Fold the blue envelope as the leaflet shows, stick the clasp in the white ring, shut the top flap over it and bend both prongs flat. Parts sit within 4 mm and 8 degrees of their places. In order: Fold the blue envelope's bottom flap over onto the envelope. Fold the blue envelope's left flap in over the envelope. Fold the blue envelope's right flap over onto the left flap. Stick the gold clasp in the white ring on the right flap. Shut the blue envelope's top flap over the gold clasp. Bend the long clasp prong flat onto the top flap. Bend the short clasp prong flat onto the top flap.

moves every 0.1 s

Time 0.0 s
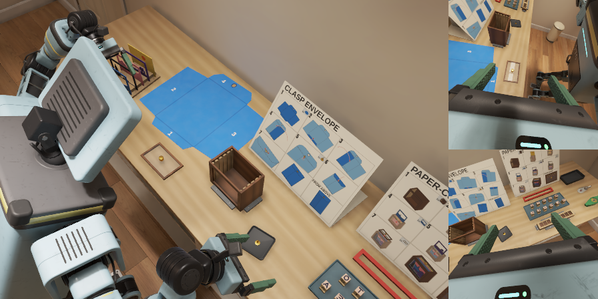C554 R519720329574558532545492411110e461746264 L413731481550559436423497437110e329751519

hold
B500501500
B501504500
B502508500
B503513500
B504517500
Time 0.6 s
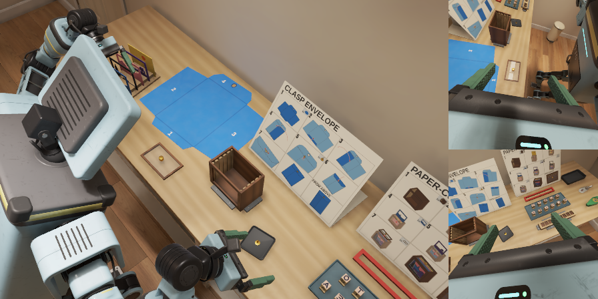C554 R518720332574558532545492411110e460746267 L412731484550559436423497437110e328751522

B505521500
B506524500
B506528500
B507531500
B508533500
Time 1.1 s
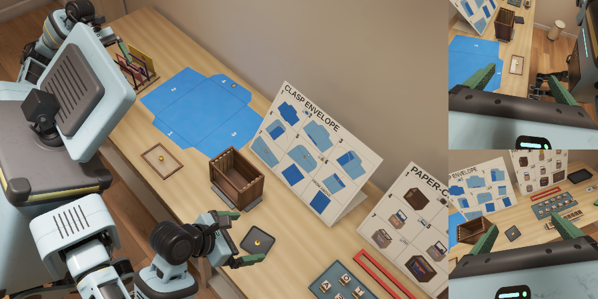C554 R513720345574558532545492411110e455746280 L407731497550559436423497437110e323751535

B508534499
B508536499
B509538500
B509539500
B509539500
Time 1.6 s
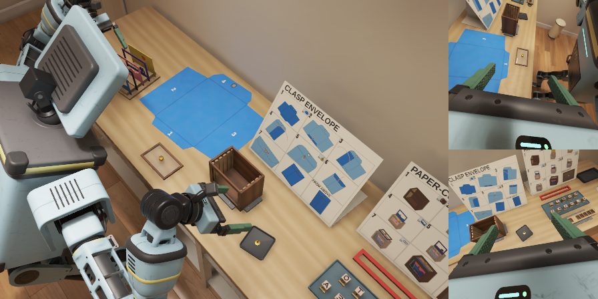C554 R506720364575558532545492411110e448746299 L401731516550559436422497437110e317751554

B509538500
B509537500
B508537500
B508535500
B508533500
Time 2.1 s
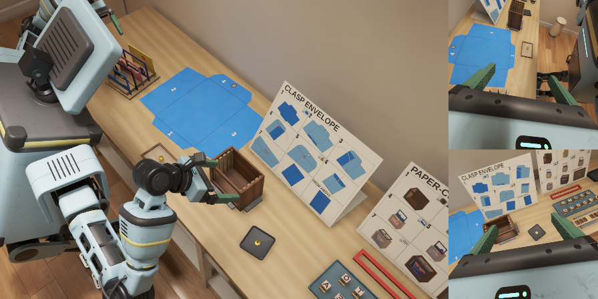C554 R499720383575558532545492411110e441746318 L394731535550559436422497437110e310751573

B507530499
B506527499
B505524500
B505521500
B504517500
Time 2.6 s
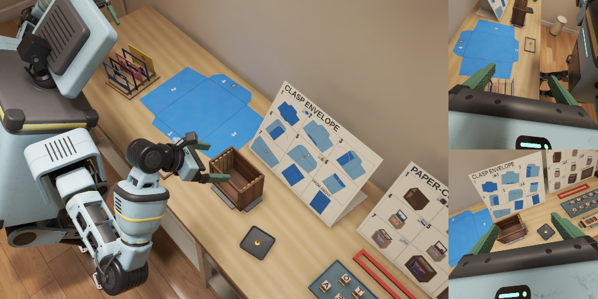C554 R494720397575558532545492411110e436746332 L389731549550559436422497437110e305751587

B503513500
B502509500
hold
hold
hold
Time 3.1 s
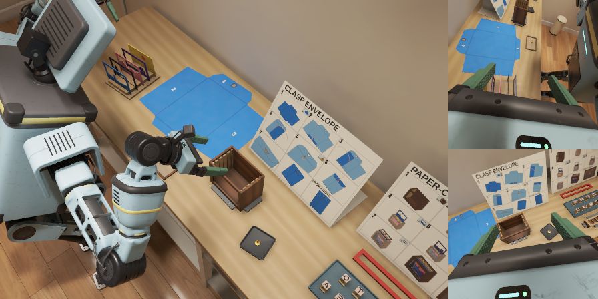C554 R493720401575558532545492411110e435746336 L388731553550559436422497437110e304751591

hold
hold
hold
Le495494500
Le486485499
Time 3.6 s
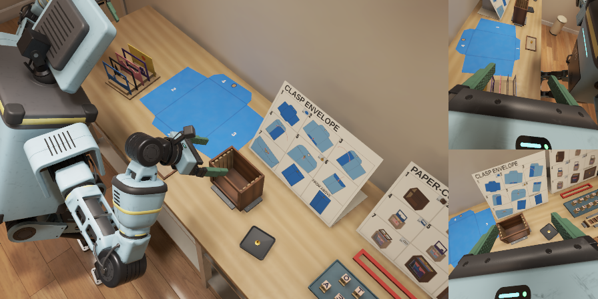C554 R493720400575558532545492411110e435746336 L388731553549559436422497437110e303750591

Le482479498
Le484481498
Le487484498
Le489486498
Le490487498
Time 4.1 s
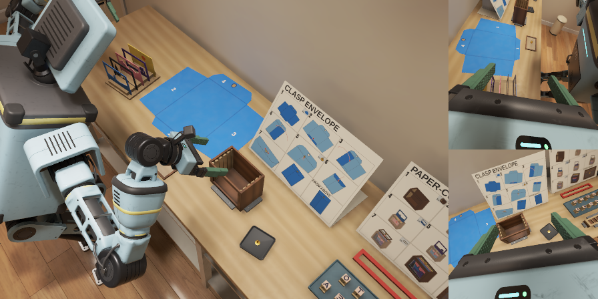C554 R493720400575558532545492411110e435746336 L388731552549559436422497437110e296740590

Le491489498
Le494490499
Le494491499
L500499500
Le494492497
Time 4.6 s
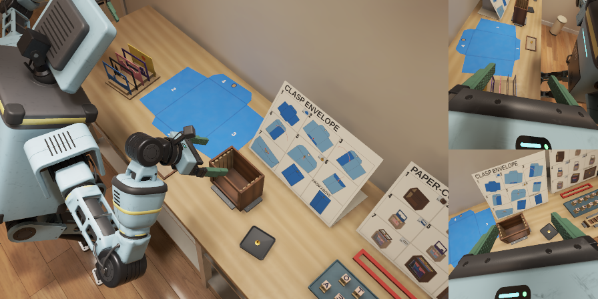C554 R493720400575558532545492411110e435746336 L388730552549559436422497437110e293735589

Re500499500 L500501501499500500500e494491497
Le493492496
L500499500
Le496495498
Le495493497
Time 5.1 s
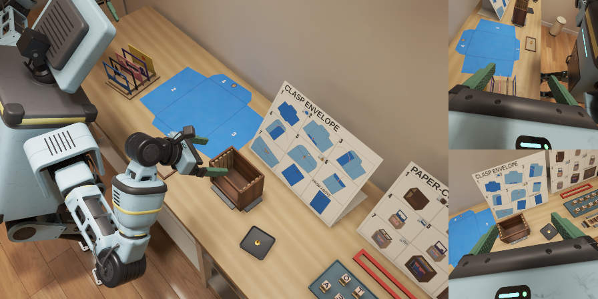C554 R493720400575558532545492411110e435746336 L388731553549559436422496437110e291732588

Le494492497
Le495493497
Le495493497
Le497494497
hold
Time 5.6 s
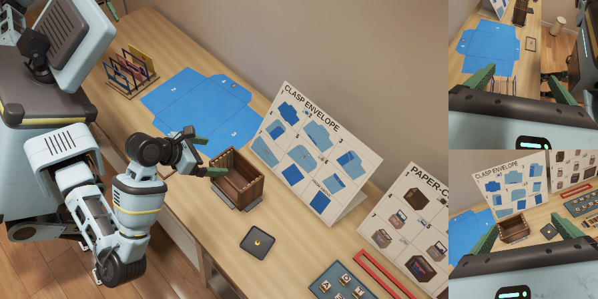C554 R493720401575558532545492411110e435746336 L388731553549559436422496437110e289729588

Le496495498
L500501500500500500500e497493497
Le497494498
hold
hold
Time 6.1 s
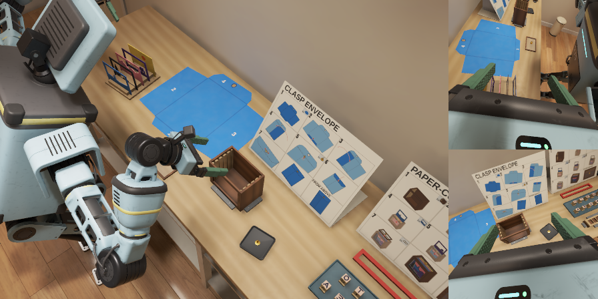C554 R493720400575558532545492411110e435746336 L388731553549559436422497437110e288727587

hold
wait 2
R500501501
R500503503500499501500
R501504504499497501500
R501506506499496501500
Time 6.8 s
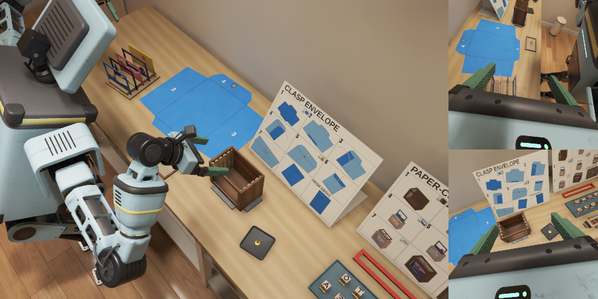C554 R494721402573559534547492412110e435746336 L388731553549559436422497437110e288727587

R500508508499495501500e503505503
R500509510499495502500e504506503
R501509511499494502500e504503504
R500511513498493502500e503505502
R500514515498492502500e503504503
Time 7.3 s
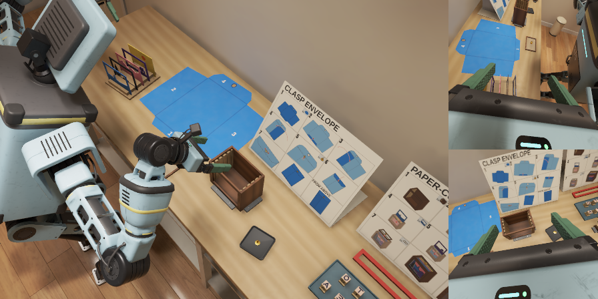C554 R494727408567563540557491418110e436748337 L388731553549559436422497437110e288727587

R499514517498491502500e505505505
R498514519499490502500e505506505
R497516520499489503500e505506505
R497517522499488503500e505506505
R496517524499487502500e506505507
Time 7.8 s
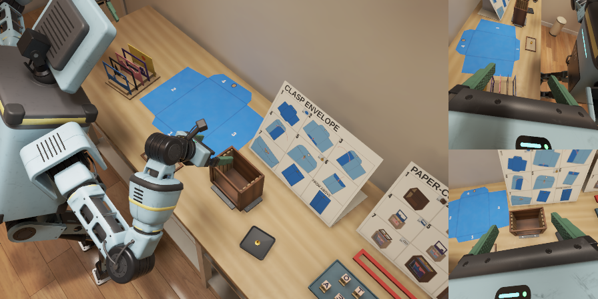C554 R493735418555567550572492431110e439751340 L388731553549559436422497437110e288727587

R494518525499486502500e506506507 L500500500
R493518526499486502500e508506509
R492518528499486502500e509506509
R490518529499485503500e509505509
R488518529499484502500e509505510
